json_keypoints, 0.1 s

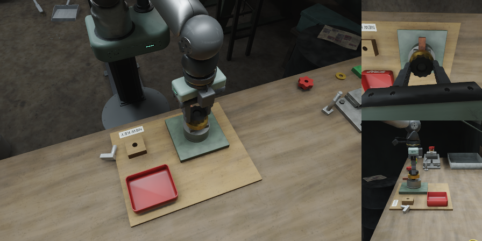R 638 120 111, 0 0 -100, -11 99 0, 47. Camera 995 -40 622, -56 18 -81, 33 94 -2
{"arm": {"points": [637.9, 120.1, 231.2, 641.3, 86.5, 111.3, 634.3, 152.8, 111.0]}}

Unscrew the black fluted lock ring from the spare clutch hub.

{"arm": {"points": [637.7, 119.9, 232.0, 653.2, 95.7, 112.2, 622.4, 143.1, 111.9]}}
